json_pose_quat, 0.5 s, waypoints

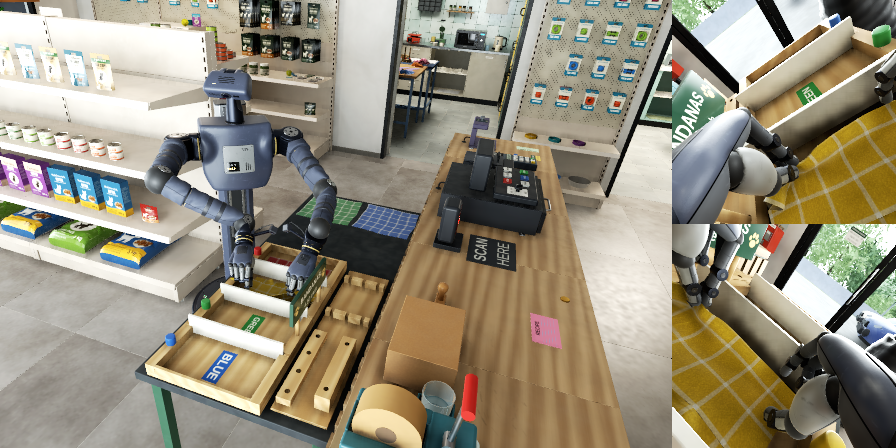R 650 -55 45, 37 -1 -93, 88 -30 36, 25, tips 15 19 124, 15 74 126, 6 44 74, -10 40 66, -21 39 59. L 748 66 67, 4 -17 -98, -77 62 -14, 0, tips 16 -39 125, 22 -50 126, 7 -48 126, -10 -43 56, -22 -42 51. Base. Camera 1810 -199 929, -82 31 -49, 33 94 5
{"right": {"position": [0.650, -0.055, 0.045], "rotation": [0.116, 0.792, 0.580, 0.150], "gripper": 0.025, "thumb": [0.015, 0.019, 0.124], "index": [0.015, 0.074, 0.126], "middle": [0.006, 0.044, 0.074], "ring": [-0.010, 0.040, 0.066], "little": [-0.021, 0.039, 0.059]}, "left": {"position": [0.748, 0.066, 0.067], "rotation": [0.018, 0.429, -0.899, 0.088], "gripper": 0.000, "thumb": [0.016, -0.039, 0.125], "index": [0.022, -0.050, 0.126], "middle": [0.007, -0.048, 0.126], "ring": [-0.010, -0.043, 0.056], "little": [-0.022, -0.042, 0.051]}, "base": [0.000, 0.000, 0.000]}

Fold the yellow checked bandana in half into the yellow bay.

{"right": {"position": [0.649, -0.053, 0.036], "rotation": [0.102, 0.795, 0.581, 0.142], "gripper": 0.031, "thumb": [0.015, 0.015, 0.124], "index": [0.015, 0.079, 0.126], "little": [-0.020, 0.040, 0.059]}, "left": {"position": [0.747, 0.066, 0.068], "thumb": [0.017, -0.063, 0.115], "index": [0.020, -0.038, 0.120], "middle": [0.005, -0.036, 0.119], "ring": [-0.011, -0.042, 0.056], "little": [-0.021, -0.041, 0.051]}}
